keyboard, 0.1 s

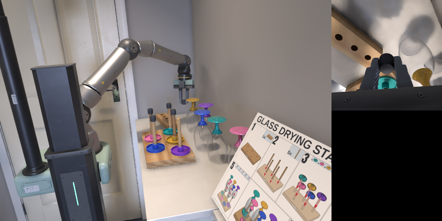R 78 341 1319, -7 98 -18, 93 0 -36, 23. Base. Camera 489, -2 28 96, 100 8 0

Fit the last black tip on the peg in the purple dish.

> a1 r19 s12 x23
